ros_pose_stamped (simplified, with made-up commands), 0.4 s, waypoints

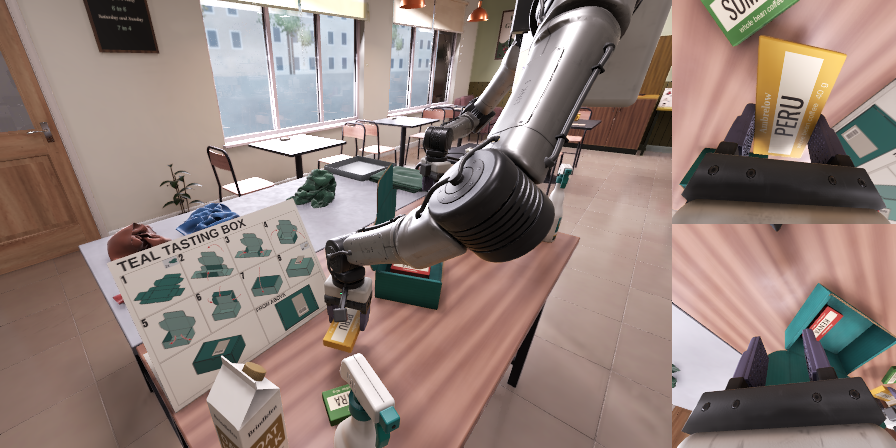R 267 -174 243, 0 0 -100, -69 72 0, 45. L 364 378 109, -1 2 -100, 100 4 -1, 62. Base. Camera 165 884 613, 36 -82 -44, -92 -39 -3
right_pose: {position: {x: 0.2673, y: -0.1741, z: 0.2430}, orientation: {x: -0.373, y: 0.928, z: 0.000, w: 0.001}}
right_gripper: {position: 0.0445}
left_pose: {position: {x: 0.3635, y: 0.3783, z: 0.1088}, orientation: {x: -0.693, y: -0.721, z: -0.002, w: 0.010}}
left_gripper: {position: 0.0623}
base: {forward: 0.0000, left: 0.0000, turn_left: 0.000}

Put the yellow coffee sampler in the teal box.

right_pose: {position: {x: 0.2673, y: -0.1743, z: 0.2426}, orientation: {x: -0.373, y: 0.928, z: 0.000, w: 0.001}}
left_pose: {position: {x: 0.2967, y: 0.2947, z: 0.1374}, orientation: {x: -0.422, y: -0.906, z: 0.012, w: 0.022}}
left_gripper: {position: 0.0577}
